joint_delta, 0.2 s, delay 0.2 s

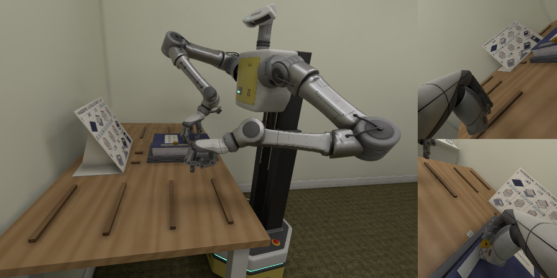R joints 105 15 -111 125 -134 74 -43, 398 28 846, -1 0 -100, 98 18 -1, 16, tips 16 33 133, 26 66 134, 7 66 134, -11 44 69. L joints -21 62 -10 135 22 -32 32, 468 365 863, 35 -13 -93, -87 32 -38, 0, tips 22 -47 87, 19 -52 134, 6 -47 80, -11 -43 72. Torso joints 708. Base. Camera 619 976 1180, -29 -90 -31, -95 29 6

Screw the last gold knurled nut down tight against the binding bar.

R448455558393684652679484t504539482i497483494m499482492r500500496 L501498498499499500499500t500500500i500500500m500501501r500500500 T501
